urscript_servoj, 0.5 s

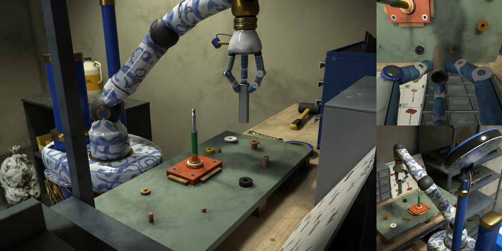R joints -41 39 -67 55 37 104 -69, 554 90 300, 0 0 -100, 51 86 0, 22, tips 0 -20 146, 15 9 146, -16 10 146. Torso joints 527. Base. Camera 966 -675 477, -59 74 -31, 79 61 -3
servoj([-0.7211, 0.6743, -1.1762, 0.9567, 0.6415, 1.8234, -1.2027])
rq_move(216)
set_thumb([0.000, -0.020, 0.146])
set_index([0.015, 0.009, 0.146])
set_middle([-0.016, 0.010, 0.146])
set_torso([0.527])
set_base([0.000, 0.000, 0.0000])

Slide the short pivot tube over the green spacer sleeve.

servoj([-0.8816, 0.4324, -1.3371, 1.1609, 0.4362, 1.8491, -1.3361])
rq_move(243)
set_thumb([0.000, -0.006, 0.139])
set_index([-0.002, -0.001, 0.136])
set_middle([0.001, 0.000, 0.136])
set_base([0.000, 0.000, -0.0001])
